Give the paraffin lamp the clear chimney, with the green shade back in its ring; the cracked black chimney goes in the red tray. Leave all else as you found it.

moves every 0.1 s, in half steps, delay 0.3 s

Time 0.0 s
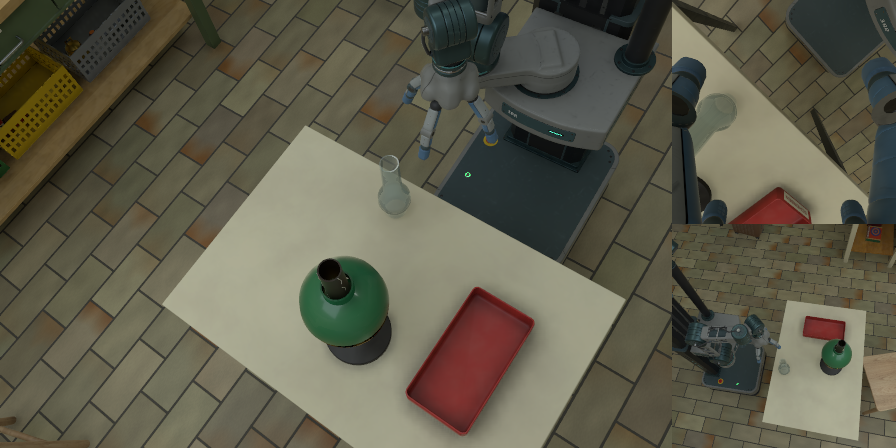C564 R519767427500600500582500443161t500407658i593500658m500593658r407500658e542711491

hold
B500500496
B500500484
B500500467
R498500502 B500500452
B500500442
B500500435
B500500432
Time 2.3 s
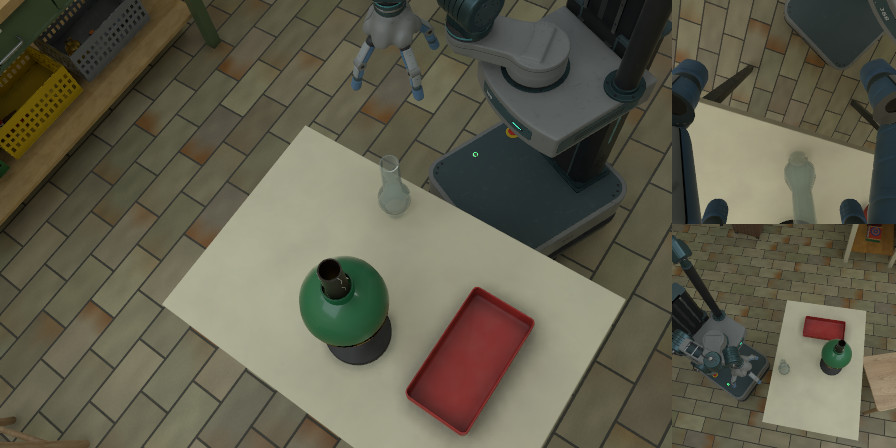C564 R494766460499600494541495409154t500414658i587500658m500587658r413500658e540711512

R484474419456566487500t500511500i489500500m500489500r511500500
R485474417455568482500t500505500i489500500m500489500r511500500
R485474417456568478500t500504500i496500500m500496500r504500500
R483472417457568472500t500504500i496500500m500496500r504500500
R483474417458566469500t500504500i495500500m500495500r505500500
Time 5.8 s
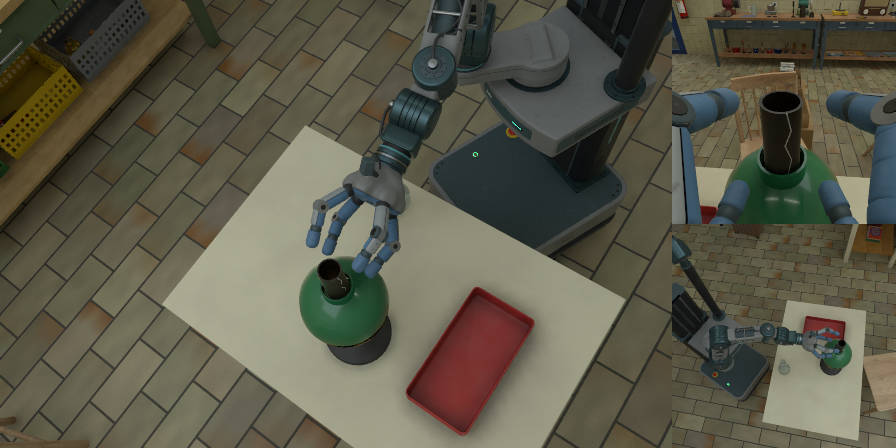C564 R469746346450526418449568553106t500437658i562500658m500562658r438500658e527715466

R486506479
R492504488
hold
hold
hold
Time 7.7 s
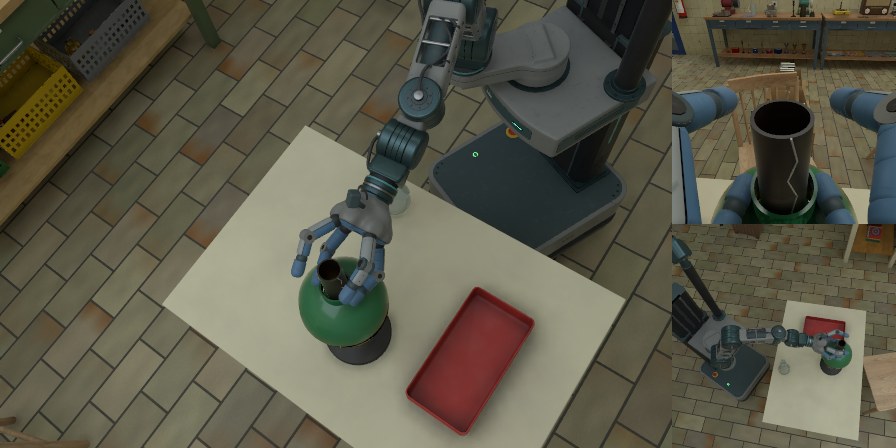C564 R464749338450526418449569552094t500437658i563500658m500549660r449500660e524718457

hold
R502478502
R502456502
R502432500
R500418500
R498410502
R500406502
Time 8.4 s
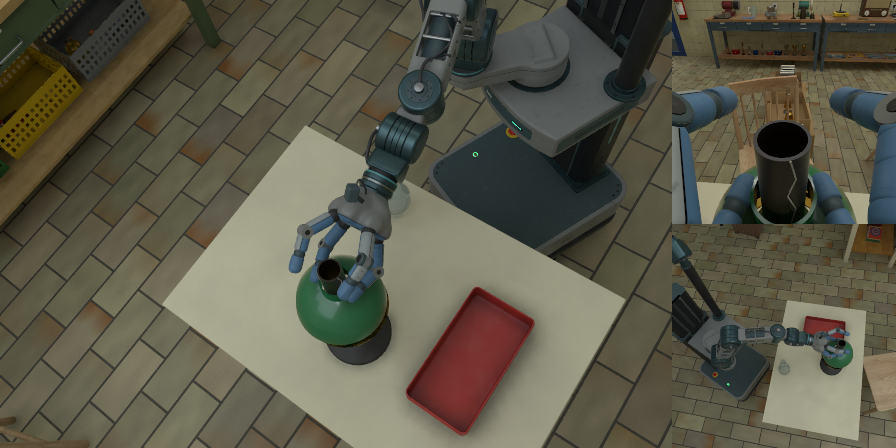C564 R465740338450525417449569552087t500437658i563500658m500543659r455500659e525717458

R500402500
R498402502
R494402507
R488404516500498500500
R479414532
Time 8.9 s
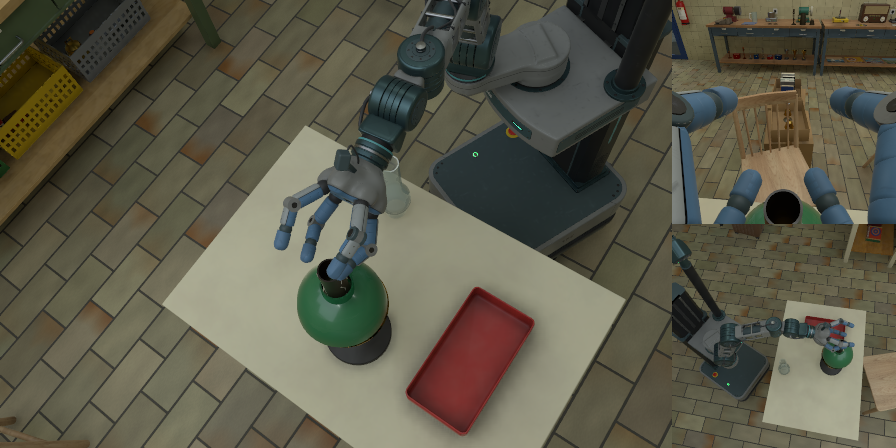C564 R464715338450526418449569552084t500437658i563500658m500539658r458500658e526716456

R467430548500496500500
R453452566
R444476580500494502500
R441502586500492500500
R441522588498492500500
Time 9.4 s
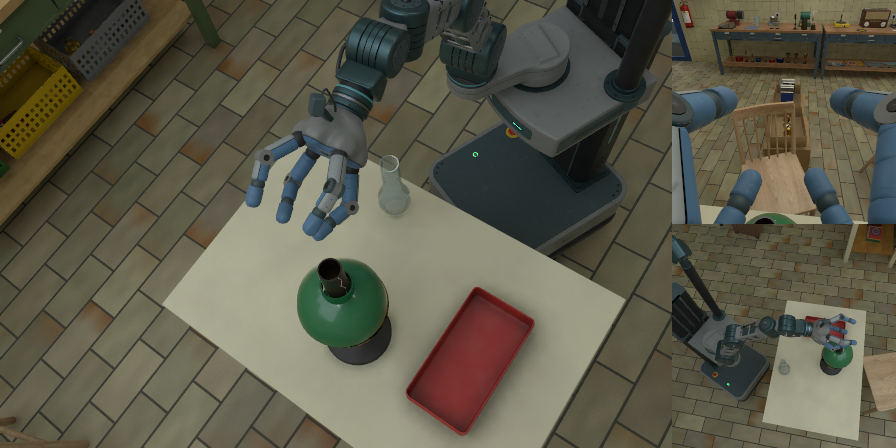C564 R457694349451526417448568552084t500437658i563500658m500539658r458500658e520717455

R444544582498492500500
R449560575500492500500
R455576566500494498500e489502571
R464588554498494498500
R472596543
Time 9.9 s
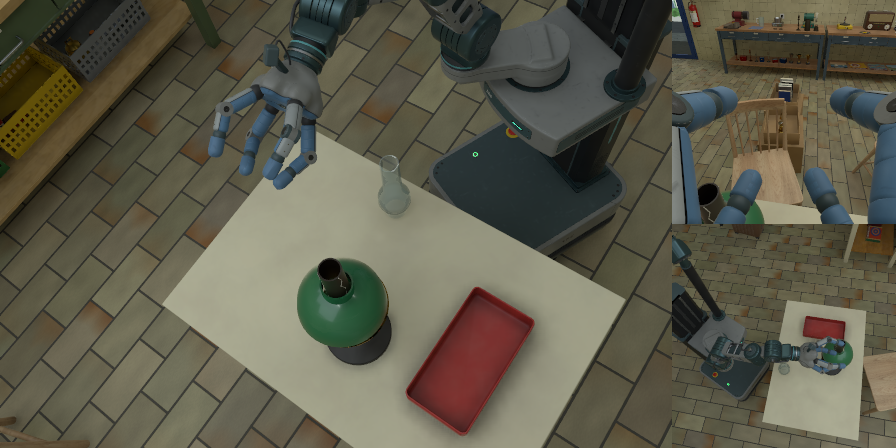C564 R442701371456526414445568548084t500437658i563500658m500539658r458500658e513716474

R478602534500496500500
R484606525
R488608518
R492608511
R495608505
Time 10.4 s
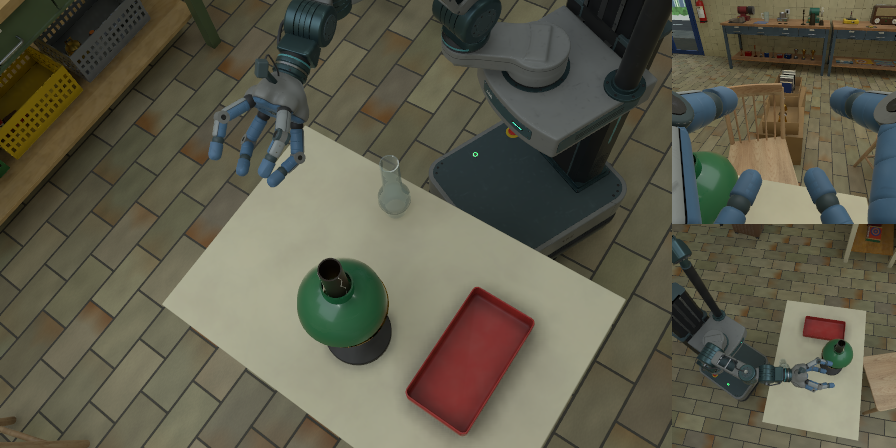C564 R435727382459525412443568546084t500437658i563500658m500539658r458500658e513716487

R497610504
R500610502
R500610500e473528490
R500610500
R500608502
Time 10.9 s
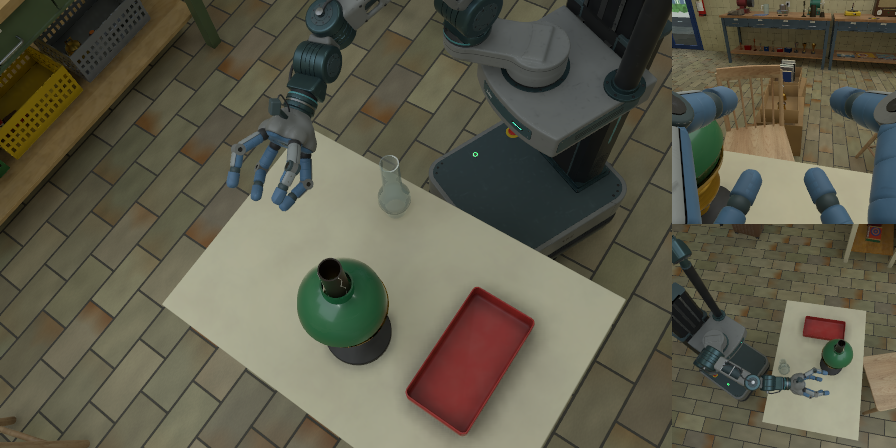C564 R434757384459525412443568546084t500436658i563500658m500539658r458500658e509719487

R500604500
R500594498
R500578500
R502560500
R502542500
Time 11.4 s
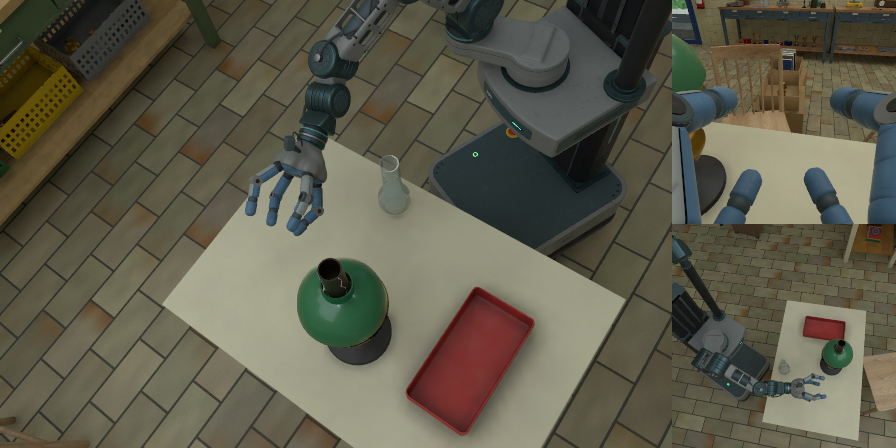C564 R434785384459526412443568546084t500437658i563500658m500539658r458500658e501728482

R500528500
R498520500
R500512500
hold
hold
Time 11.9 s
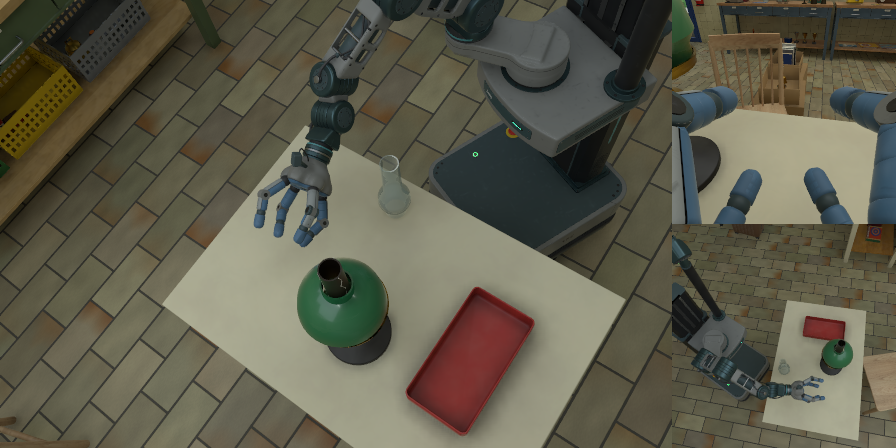C564 R434796384459526412443568546084t500437658i563500658m500539658r458500658e496734479

R507484506t500501500i499500500m500523499r480500499
R518466510
R533444507
R547428498500502500500
R560410488500504498500
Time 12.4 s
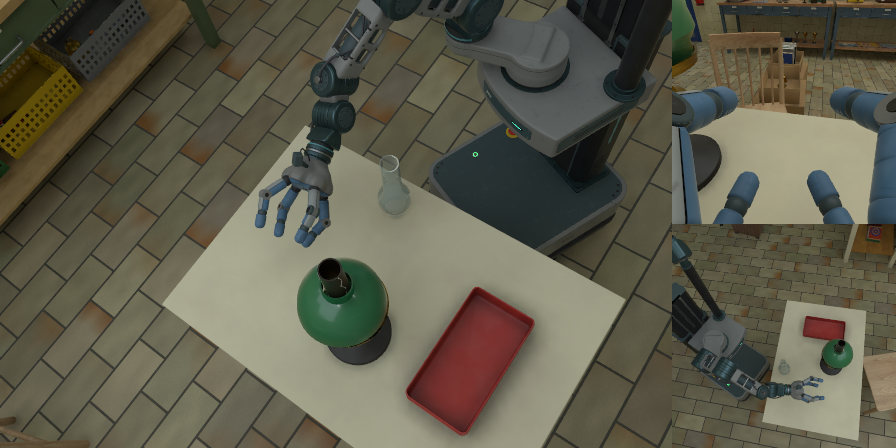C564 R436793385459526412443568546099t500437658i563500658m500554658r445500658e499731481

R568398480500504498500
R572396470502506500500
R571400462502506500500
R571402454500506500500
R569404445500506500500
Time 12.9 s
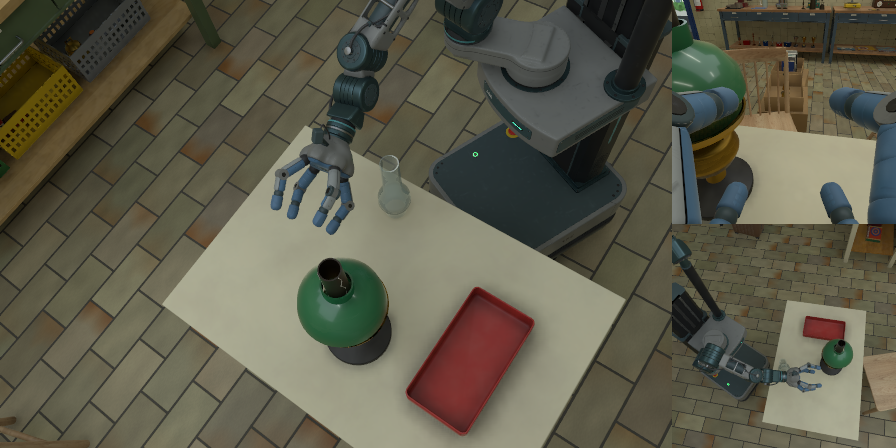C564 R451769381457526414445568548106t500437658i562500658m500562657r438500657e518716486

R566412438500506500500
R561424435500506500500
R550438439500506500500
R540452445500506500500
R529466457
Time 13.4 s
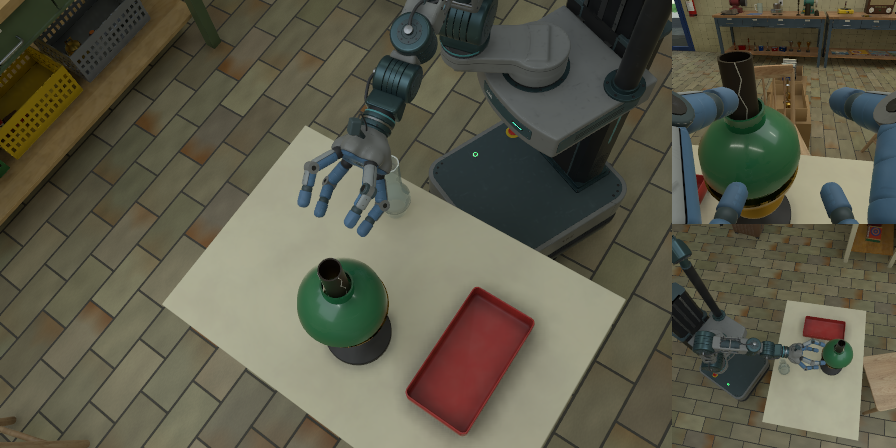C564 R469745367452526416448569551106t500437658i562500658m500562657r438500657e529712485

R518478471500502502500
R507488487e496506489
hold
R500500502
hold
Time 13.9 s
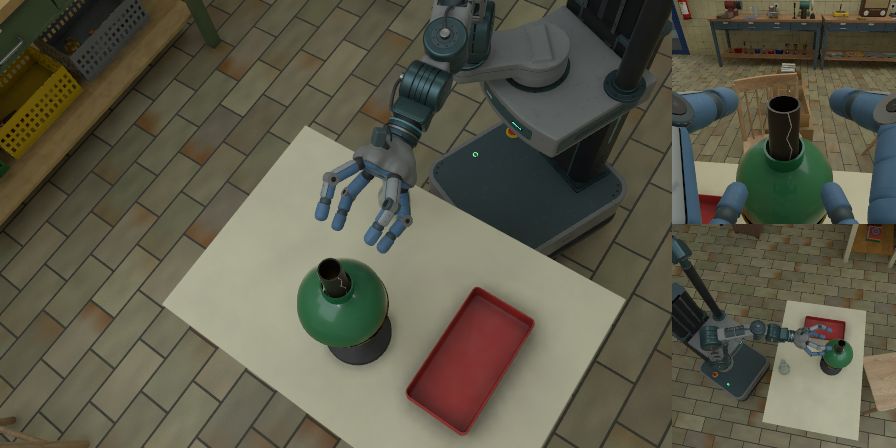C564 R476737357450526417449568552106t500437658i562500658m500562657r438500657e530712478

hold
hold
hold
R498502502
hold
hold
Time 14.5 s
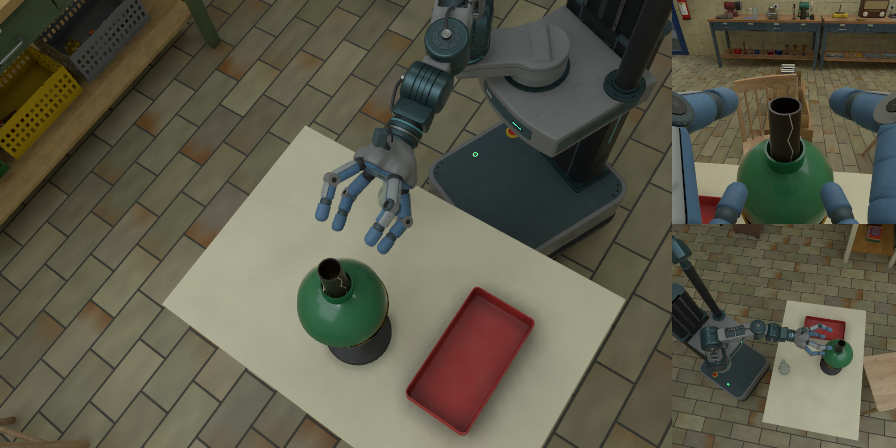C564 R476737357450526417449568552106t500437658i562500658m500562657r438500657e530712478

hold
R496508489t500499500i501500500m500501500r499500500
R488516479
R480526467
R476530460r499500500
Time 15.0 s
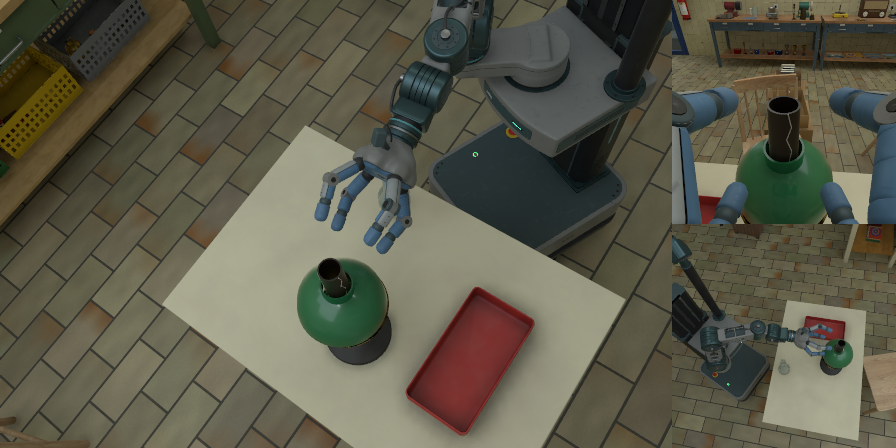C564 R475738356450526417449568552106t500437658i563500658m500562657r438500657e530713478

R473528455
R475524456
R476518460
R479512465
R483508474
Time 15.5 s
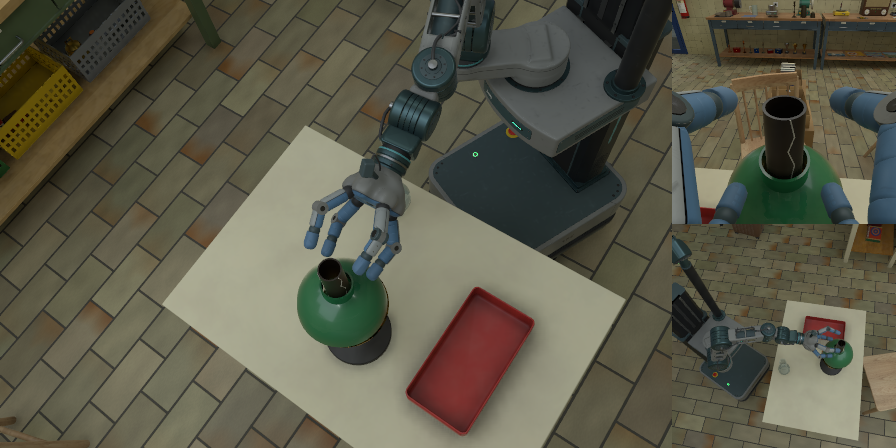C564 R469745345450526417449568552107t500437658i563500658m500563657r437500657e526716466

R490506481
R494502491
hold
hold
hold
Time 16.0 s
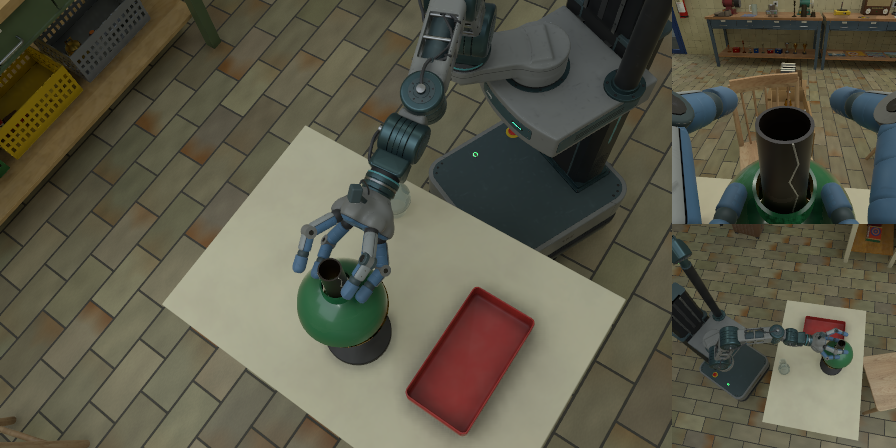C564 R465747339450526417449568552107t500437658i563500658m500563657r437500657e524718459

Rm500488501r513500501
Rm500489501r511500501
Rm500490501r511500501
Rm500490501r510500501
Rm500490500r510500500
R500500500m500490500r511500500
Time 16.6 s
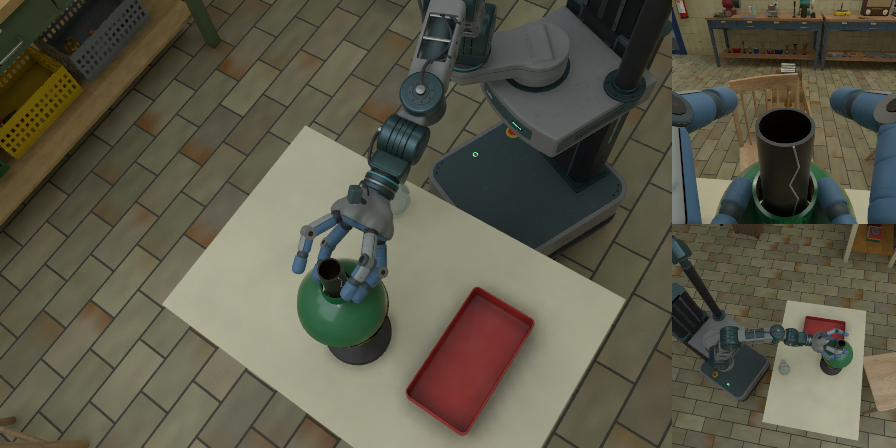C564 R465747339450526417449568552098t500437658i563500658m500553658r447500658e524718459

Rr510500499
Rr509500499
hold
Rm500492499
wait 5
R500500498
hold
hold
R500484498
R500468498
R500452500
R499446504
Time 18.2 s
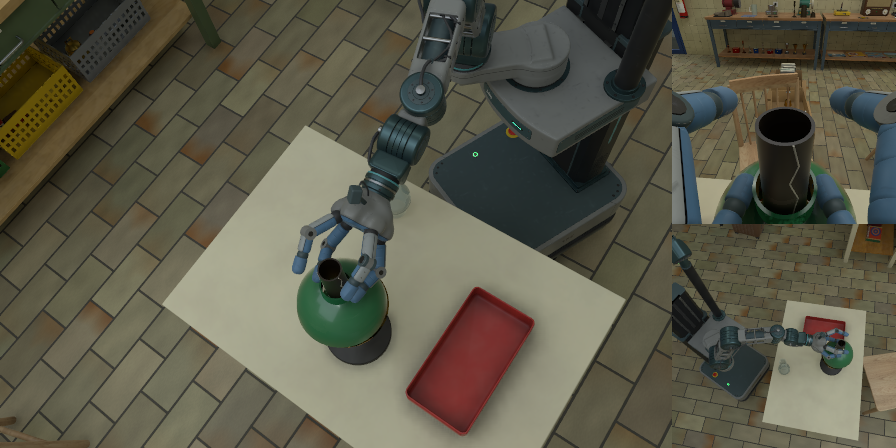C564 R465746339450526417449568552096t500437658i563500658m500551660r450500660e524718459

R500454502
R500468500
R502482500
hold
hold
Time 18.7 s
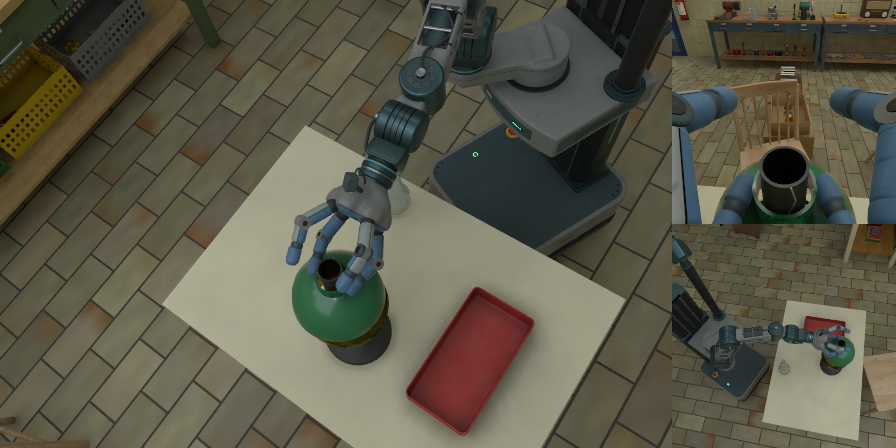C564 R465735339450526417449568552096t500437658i563500658m500551660r450500660e524717459

hold
R500478500
R500456500
R502430502
R502414500
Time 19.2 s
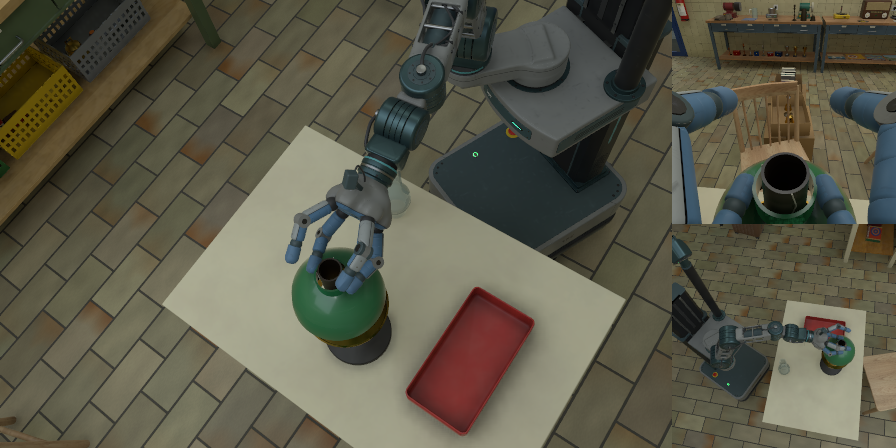C564 R465733339450526417449568552096t500437658i563500658m500551660r450500660e525717459

R500402502
R497398505
R488400518
R479408532500498500500
R464430554500496500500
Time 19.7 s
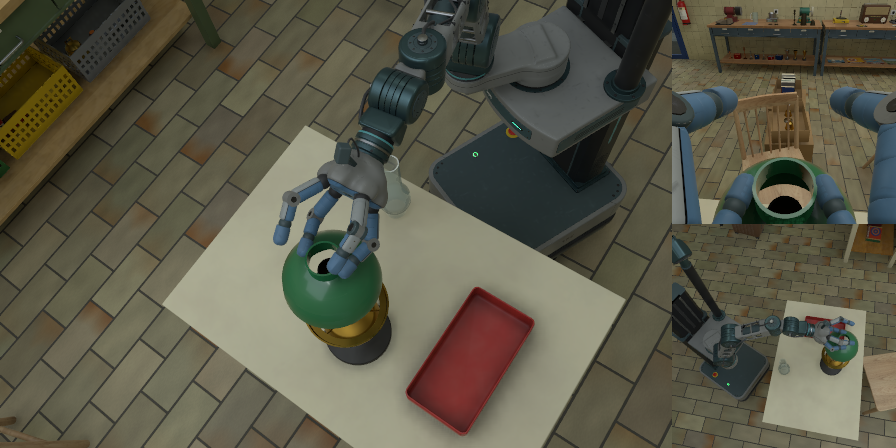C564 R465711339450526417449568552096t500437658i563500658m500551660r450500660e525716455

R450452573500496500500
R439478587500494500500
R436500591500492500500
R438522591500492498500
R443540588502492498500
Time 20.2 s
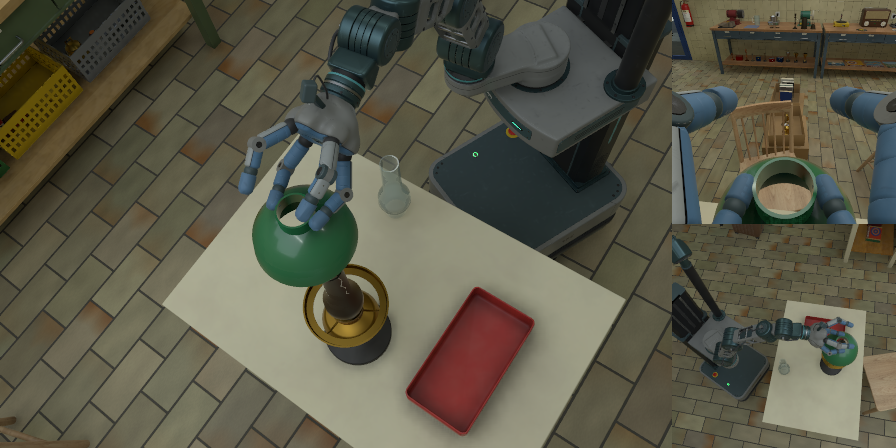C564 R455695354453527416448568551096t500437658i563500658m500551660r450500660e518717459

R449562577e478504577
R455580566500494498500e489504573
R466592554500494498500
R473600539
R482606529
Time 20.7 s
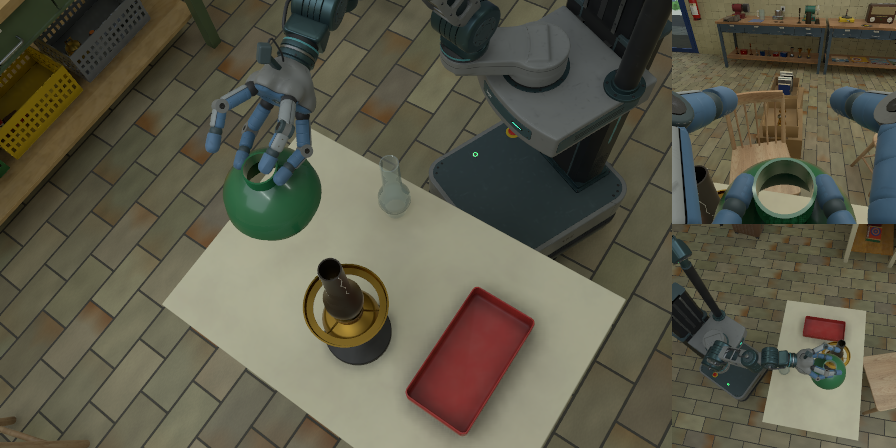C564 R440708376457528414445568549096t500437658i563500658m500551660r450500660e511718479

R487608524500498500500
R492610517
R494612509502498498500
R497612504
R500610502
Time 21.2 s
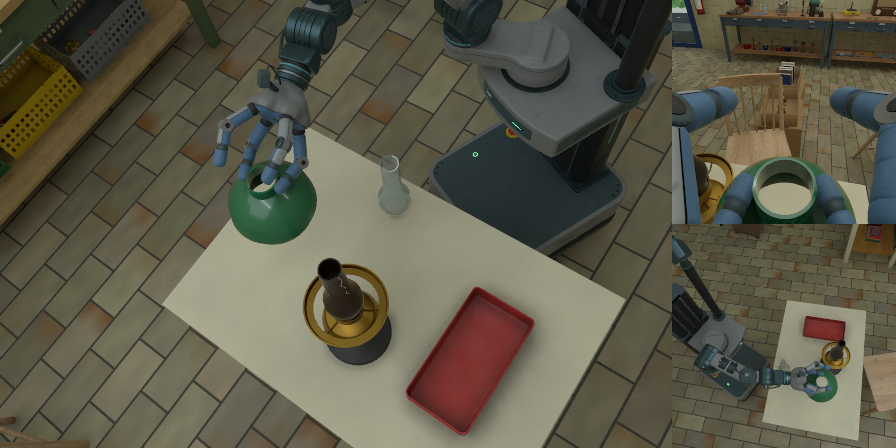C564 R434736384459528413444568548096t500437658i563500658m500551660r450500660e512718489

R502612502e479524494
R502612502
R502610502
R500608498
R500598498
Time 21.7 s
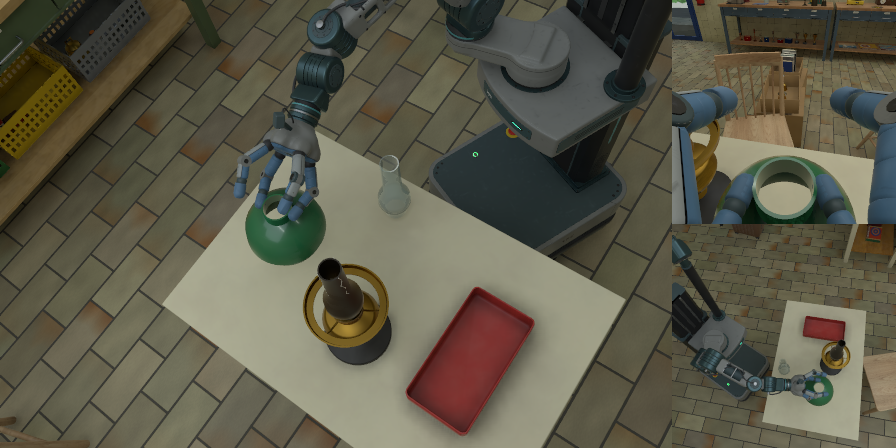C564 R434767384460529413444568548096t500437658i563500658m500551660r450500660e507723487

R500584502
R502562502
R502542502
R502528500
R500520500
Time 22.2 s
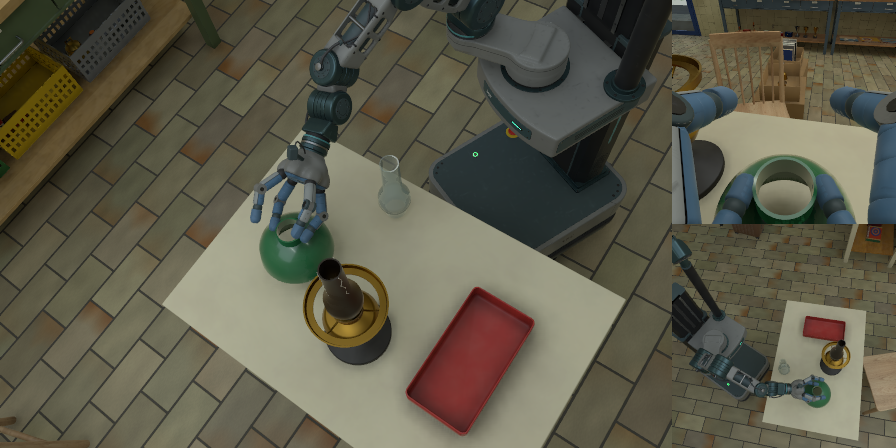C564 R434792384460529413444568548096t500437658i563500658m500551660r450500660e500731482

hold
R502502500
hold
hold
R500504500m500496500r504500500
Rm500499500r499500500
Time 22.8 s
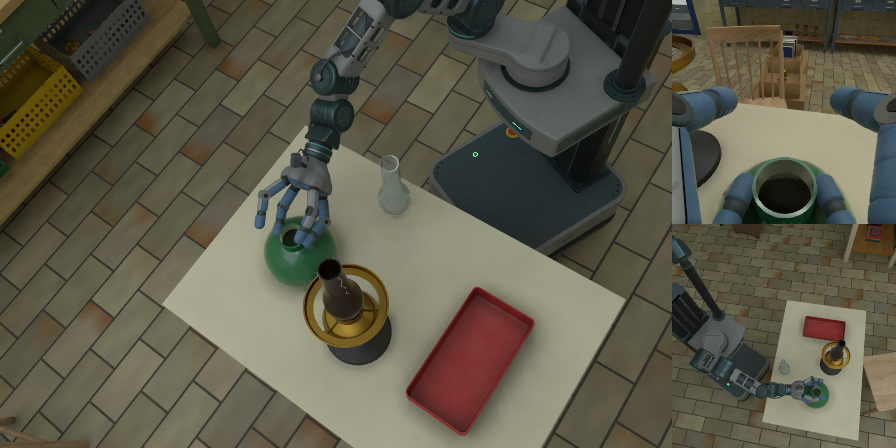C564 R434796384460529413444568548096t500437658i563500658m500551660r450500660e498733481

Rt500498500i502500500m500502500r498500500
Rt500495500i505500500m500504500r496500500
Rt500493500i507500500m500513499r488500499
Rt500498500i502500500m500518498r481500498
Rt500503500i498500500m500512498r487500498
Rm500504499r495500499
Rm500499499r501500499
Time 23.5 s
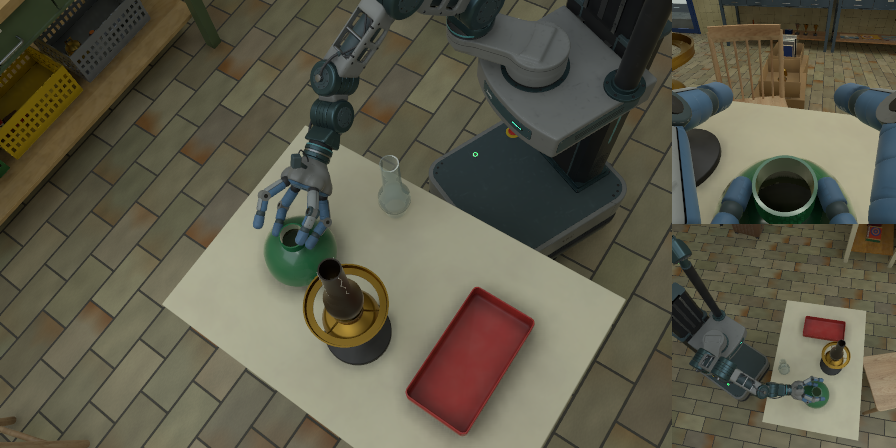C564 R434797384460529413444568548113t500431658i568500658m500562659r438500659e498734481

hold
R503490505m500499500
R507476516
R515460528
R518444541e535472546
R520434541
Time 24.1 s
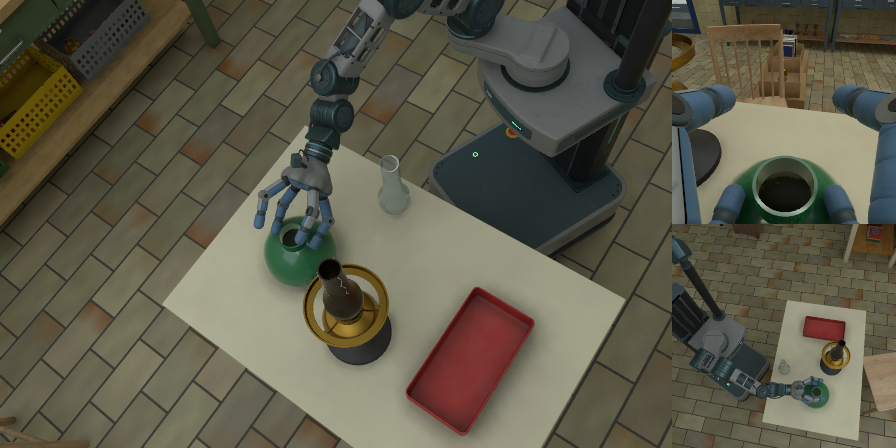C564 R435795385460529413444568548113t500435658i566500658m500566657r434500657e499732482

R523432537
R532436513496500501500
R546436485493502503500
R558436459491504504500
R567434434486506507500
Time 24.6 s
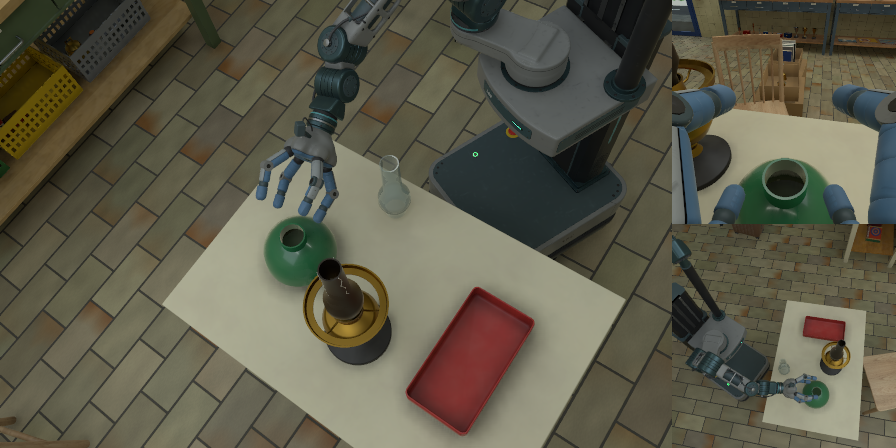C564 R440779394459529413444568548113t500435658i566500658m500566658r434500657e510723493

R572434419484508507500
R575434416484508509500
R575436418486508509500
R572436421486508509500
R564444428486508507500
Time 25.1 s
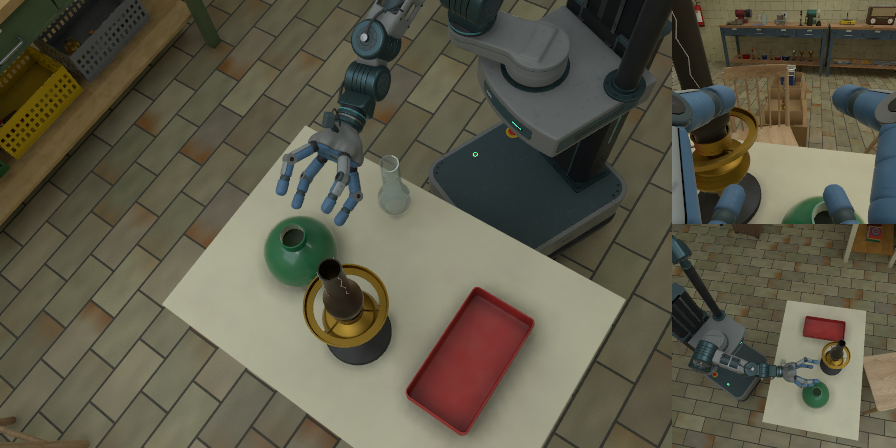C564 R457761379454516412443570543112t500435658i565500658m500566658r434500657e523716488

R554452440489506506500
R540464453491504506500
R529474469493504505500
R518484481
hold
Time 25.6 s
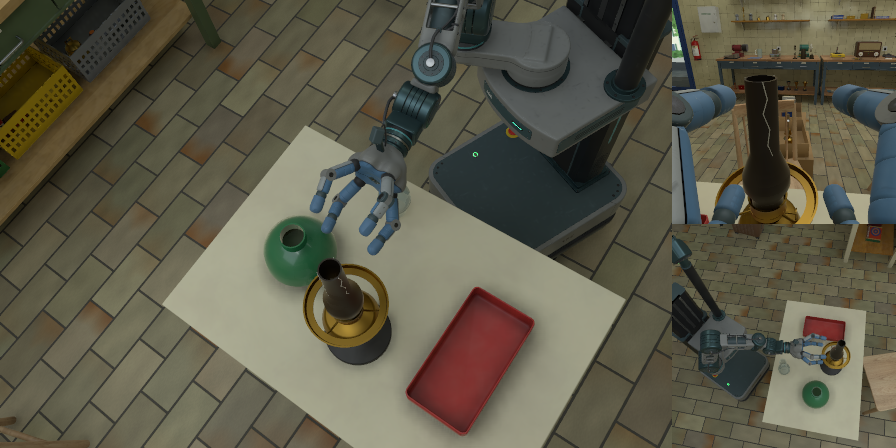C564 R473746361449503414441571538112t500435658i565500658m500566658r434500657e529715478

hold
hold
hold
R492512488t500511500i489500500m500489500r512500500
R485522474
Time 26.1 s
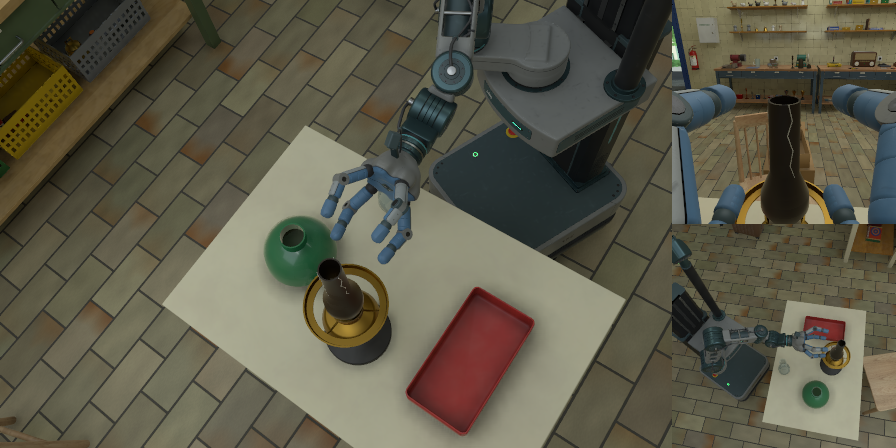C564 R477743358448500415440571537112t500435658i565500658m500566658r434500657e530715476

R476530460t500511500i489500500m500489500r512500500e484524458
R469530453i495500500m500495500r505500500
R467524452t500504500i495500500m500495500r505500500
R471514453t500502499i497500499m500497499
R479506463t500506499i491500499m500491499r509500499
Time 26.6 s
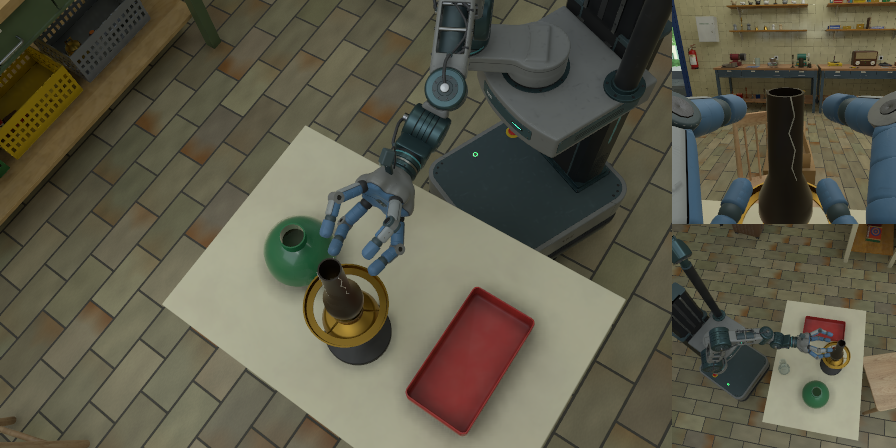C564 R472749350448500415440571537088t500447658i554500658m500555658r447500657e527720467

R485502476t500503500i497500500m500497500r503500500
R492502488t500499500i500500501r499500500
Ri502500500m500502500
Rt500498500
Rr499500500
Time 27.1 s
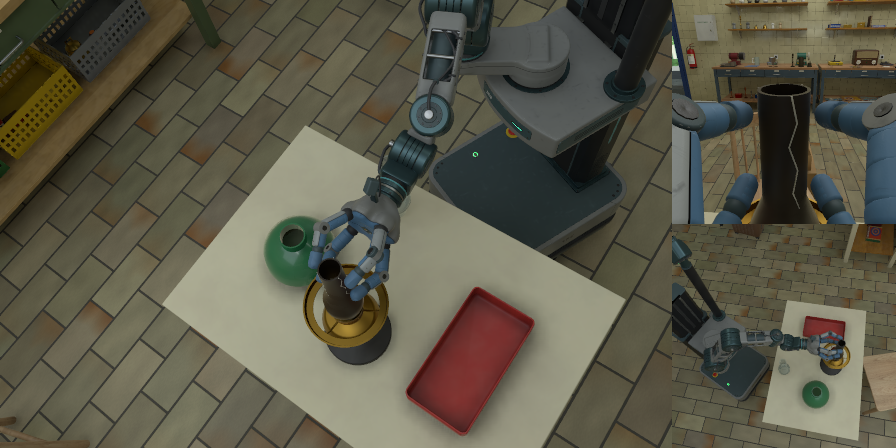C564 R466751341448500415440571537078t500452657i548500658m500549657r452500657e523723459

Rt500505500i495500500m500495500r505500500
Rm500495500r505500500
Rt500505500i495500500m500495500r505500500
Rt500505500i495500500m500495500r505500500
Rt500505500i495500500m500495500r505500500
Rt500505500i495500500m500495500r505500500
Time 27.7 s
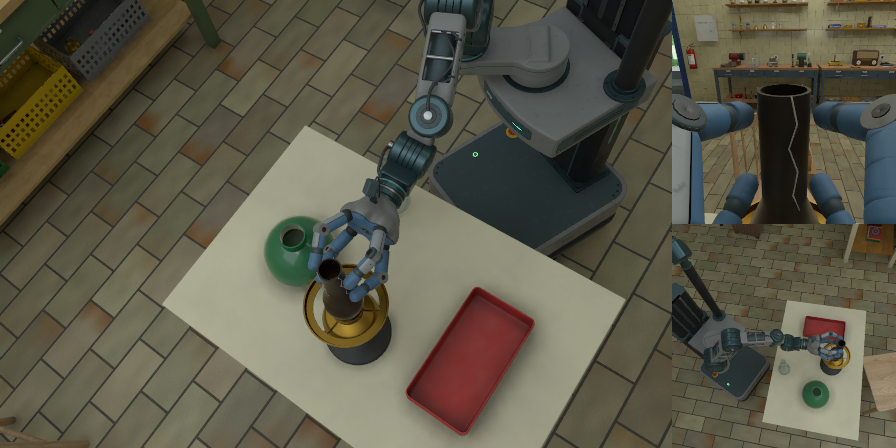C564 R467751341448500415440571537072t500455657i545500657m500546657r454500657e523723459

Rt500505500i495500500m500495500r505500500
Rt500501500i495500500m500500501r505500500
Rt500502499i496500499m500496499r504500499
Rt500506498i491500497m500490497r509500497
Rt500510497i485500495m500484495r514500495
Ri485500495m500484495r515500495
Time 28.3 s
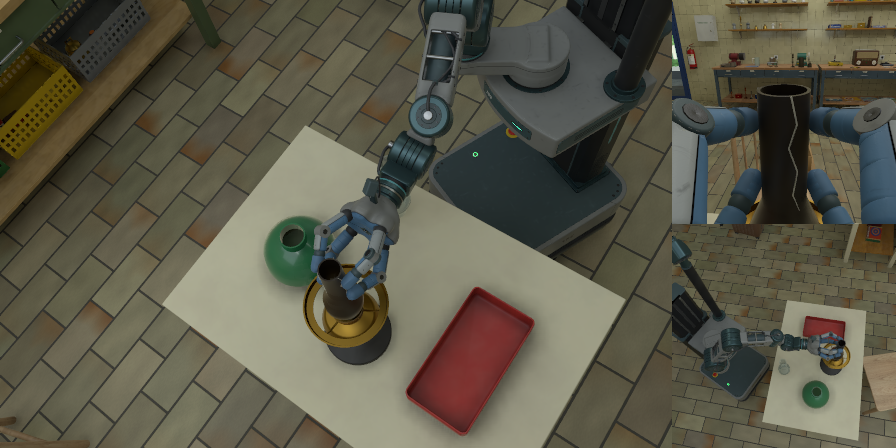C564 R467751341448500415440571537062t500460657i540500658m500541658r460500658e523723459

R500496500
R500482500
R500464500
R502444500
R506432499500498500500
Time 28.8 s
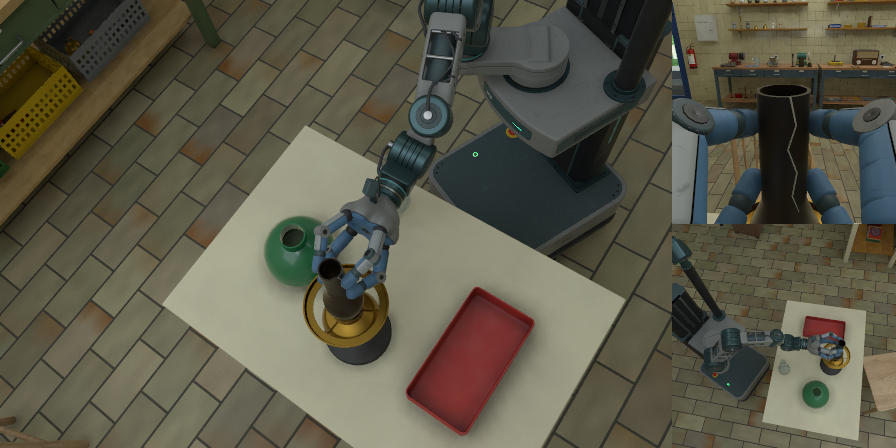C564 R466750341448500415440571537058t500462657i538500657m500539657r462500657e524723459

R521438496500494500500
R541456490500490500500
R565478483500484502500
R582498478498480502500
R588516478498478500500
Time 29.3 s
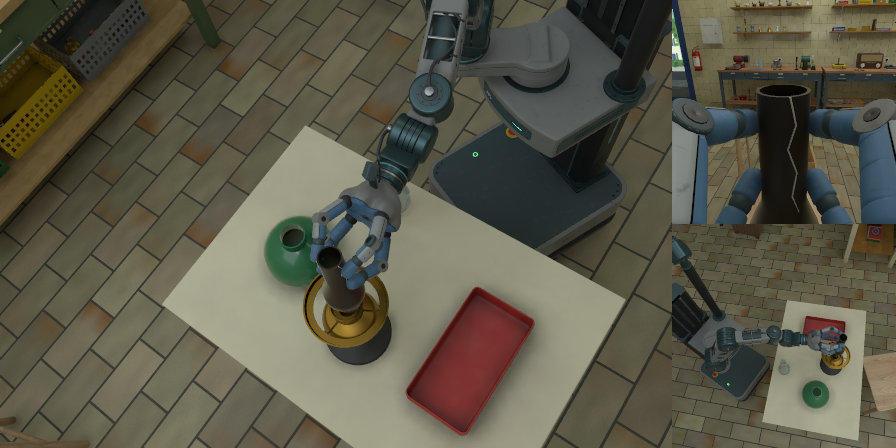C564 R471735340451501413439571535058t500462657i538500657m500539657r462500657e525719463

R591528476500476500500
R589536476500476500500
R589544476500476500500
R587552477500478500500
R580558478500480500500
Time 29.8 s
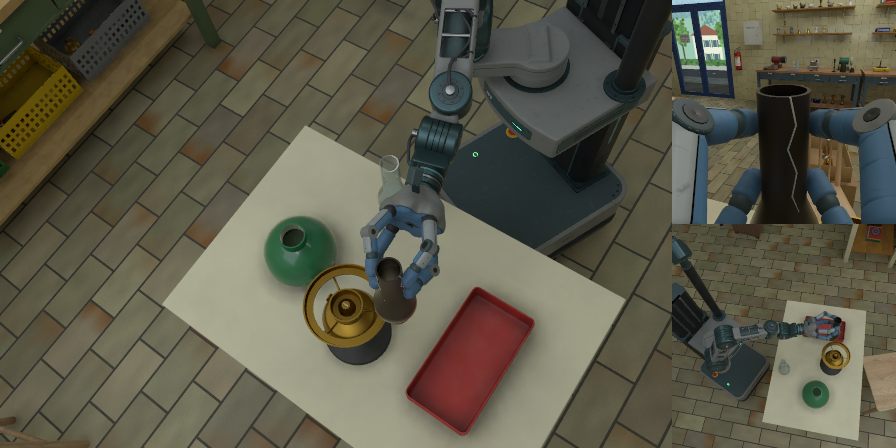C564 R495740334470500405433571521058t500462657i538500657m500539657r462500657e528719463

R574566481500480500500
R565574483500482500500
R554582485500486500500
R544586487500488500500
R528580492500492500500
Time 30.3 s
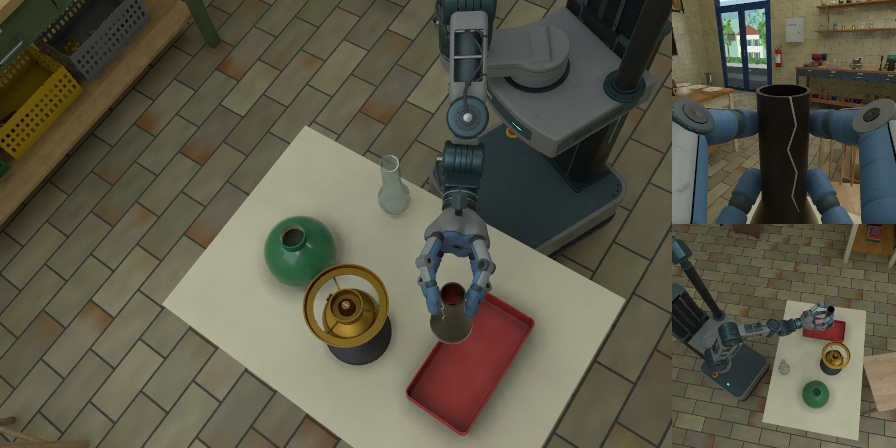C564 R517757328488500401430571508058t500462657i538500657m500539657r462500657e530723456

R515568497500496500500
R508552500
R504536501
R500518500
hold
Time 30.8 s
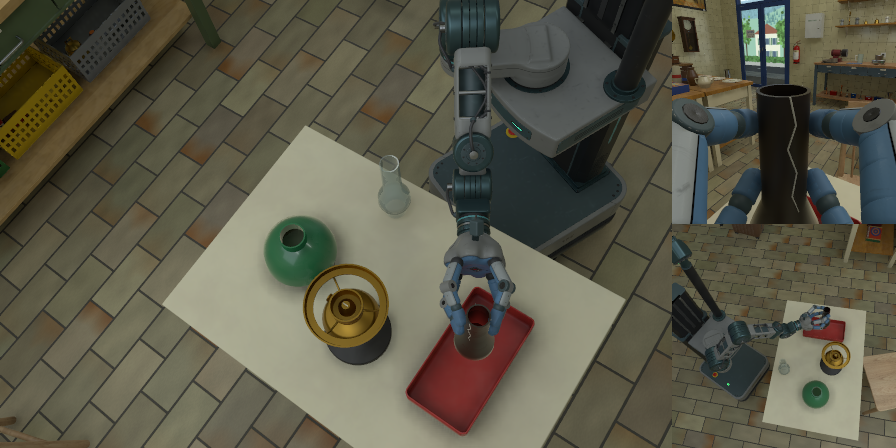C564 R524776326494499400429571504058t500462657i538500657m500539657r462500657e531730446

Re498508512
hold
hold
R500516500
R502534500
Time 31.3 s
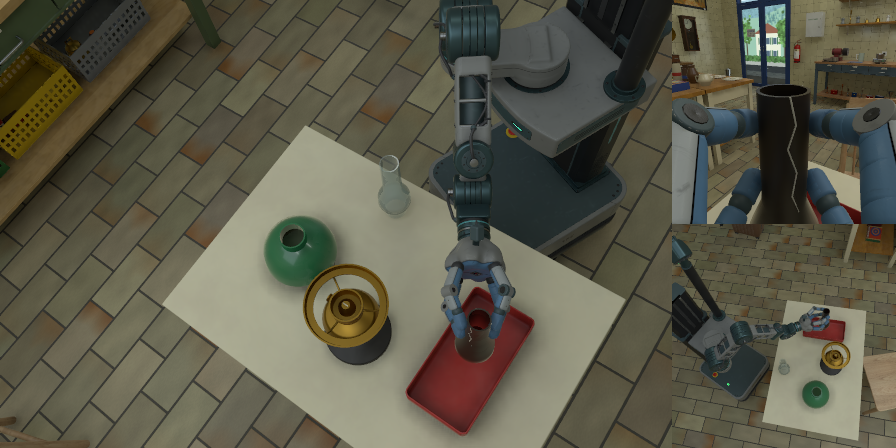C564 R524779326494500400429571504058t500462657i538500657m500539657r462500657e531732445

R500548500
R500550500
R500544500
R500534500
R500526500
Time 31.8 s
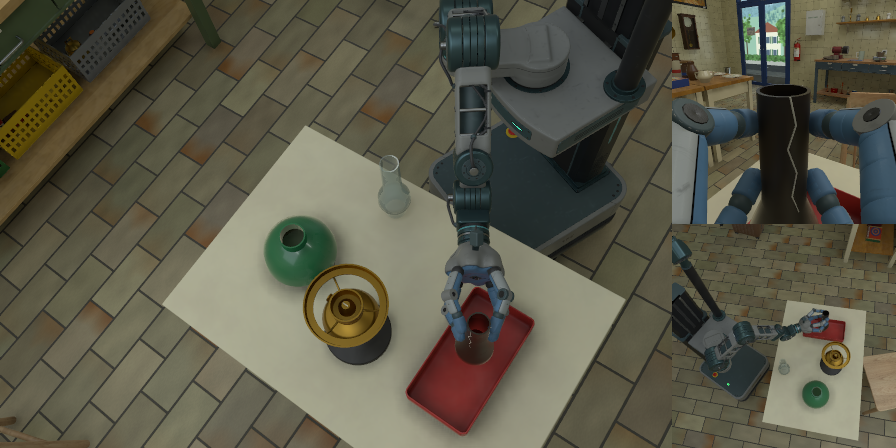C564 R524788326494500400429571504058t500462657i538500657m500539657r462500657e531736441

R500520500
R500510500
hold
Re499506512
hold
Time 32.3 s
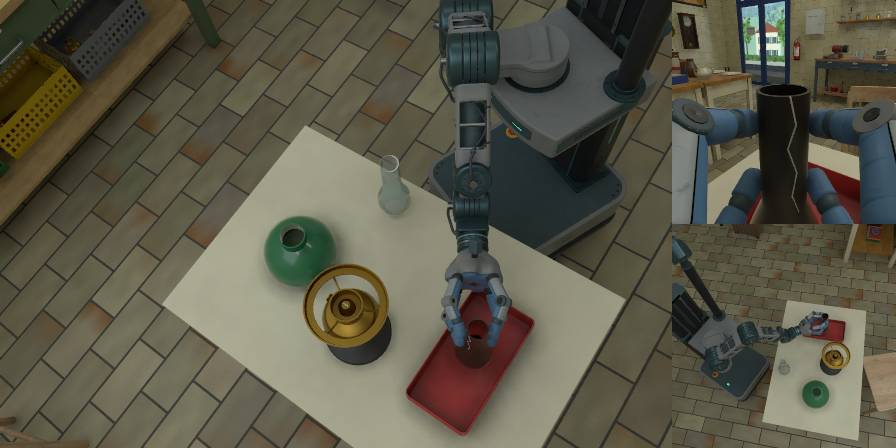C564 R524794326494499400429571503058t500462657i538500657m500539657r462500657e530740438

R500504502
Rt500506498i490499497m500490497r511499497
Rt500502499i496500499m500497499r504500499
Rt500499500i501500500m500501500r499500500
Rt500497500i503500500m500503500r497500500
Rt500495500i505500500m500505500r495500500
Rt500482500i518500500m500518500r482500500
Ri518500500m500519500r481500500
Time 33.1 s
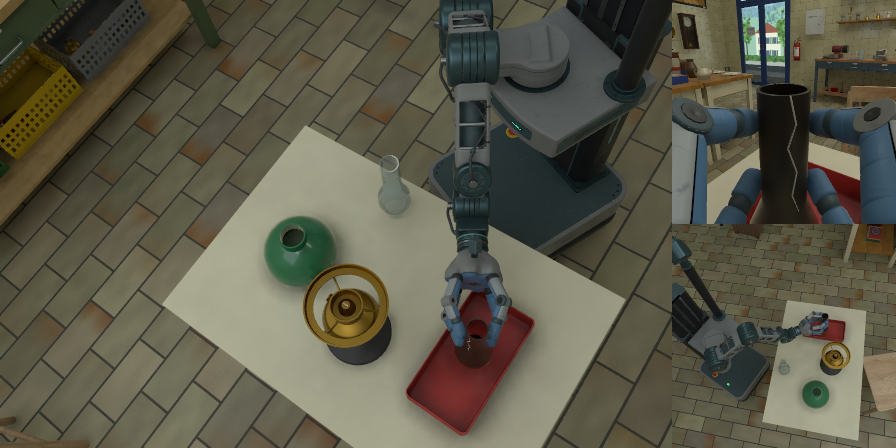C564 R524794326494499400429571503061t500460657i539500657m500540657r460500657e530740438

Ri513500500m500512500r487500500
Rt500497500i505500500r495500500
hold
R502498502
R501486515
